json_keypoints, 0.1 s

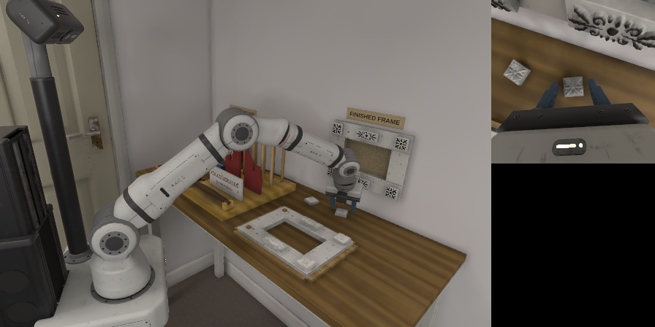R 790 96 29, 28 32 -90, 75 -66 0, 58. Base. Camera 184 -736 564, 26 89 -36, 96 -28 2
{"arm": {"points": [756.2, 57.1, 137.1, 760.9, 121.6, 28.7, 819.2, 69.7, 28.5]}, "base": [0.0, 0.0, 0.000]}

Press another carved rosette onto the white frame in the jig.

{"arm": {"points": [756.4, 57.1, 125.7, 761.1, 121.6, 17.3, 819.5, 69.7, 17.1]}, "base": [0.1, 0.0, 0.000]}
